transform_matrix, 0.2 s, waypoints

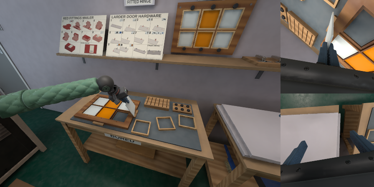R 484 -559 287, 0 0 -100, 0 100 0, 110. L 695 155 145, 39 -41 -83, -5 89 -46, 3. Base. Head 6 32. Camera 147 7 566, 84 9 -54, 10 -99 0
right matrix: -1.000 0.000 -0.001 0.484 0.000 1.000 0.001 -0.559 0.001 0.001 -1.000 0.287; gripper: 0.110
left matrix: -0.920 -0.051 0.390 0.695 -0.222 0.885 -0.409 0.155 -0.324 -0.463 -0.825 0.145; gripper: 0.003
base: 0.000 0.000 0.000
head: 0.103 0.559

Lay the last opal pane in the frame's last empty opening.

right matrix: -1.000 0.000 -0.002 0.484 0.000 1.000 0.001 -0.560 0.002 0.001 -1.000 0.286
left matrix: -0.914 -0.086 0.397 0.673 -0.279 0.843 -0.459 0.201 -0.295 -0.530 -0.795 0.142; gripper: 0.000
